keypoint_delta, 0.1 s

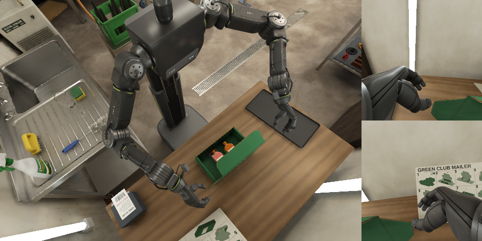R 23 723 24, 68 71 18, 26 0 -97, 27, tips 13 19 105, 18 59 105, 3 60 105, -11 60 102, -23 62 92. L 365 723 281, -36 71 -60, -86 0 51, 28, tips 12 -19 104, 18 -60 106, 3 -59 105, -11 -60 102, -23 -62 92. Base. Camera 945, -9 90 43, 99 10 0

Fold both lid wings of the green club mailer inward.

R510509511498500505501500496t500500500i500501500r500500500l500500500 L487509491504500498497500503t501500499i500500499m500500500r500500500l500500500 B500500500
